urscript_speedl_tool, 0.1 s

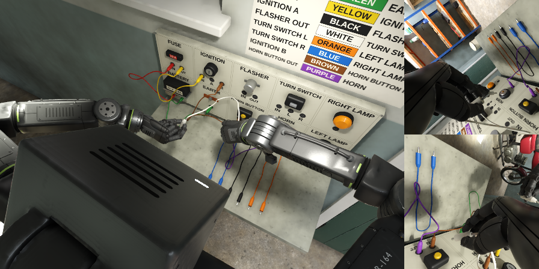R 100 656 434, 26 65 72, -92 39 -1, 4, tips 12 30 105, 20 47 105, 6 46 105, -9 36 47, -18 35 43. L -65 624 431, 80 24 55, -50 -24 83, 7, tips 13 -27 105, 20 -46 106, 5 -47 105, -9 -36 47, -18 -35 43. Base. Camera 868, -1 84 54, 100 1 0

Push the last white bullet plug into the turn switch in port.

speedl(in_tool([-0.028, -0.031, 0.033, 0.60, -0.54, -0.75]), a=5) # right
rq_move(255) # right
set_thumb([0.000, 0.000, 0.000]) # right
set_index([0.000, 0.000, 0.000]) # right
set_middle([0.000, 0.000, 0.000]) # right
set_ring([0.000, 0.000, 0.000]) # right
set_little([0.000, 0.000, 0.000]) # right
speedl(in_tool([0.000, 0.000, 0.000, 0.00, 0.00, 0.00]), a=5) # left
rq_move(255) # left
set_thumb([0.000, 0.000, 0.000]) # left
set_index([0.000, 0.000, 0.000]) # left
set_middle([0.000, 0.000, 0.000]) # left
set_ring([0.000, 0.000, 0.000]) # left
set_little([0.000, 0.000, 0.000]) # left
set_base([0.000, 0.000, 0.00])
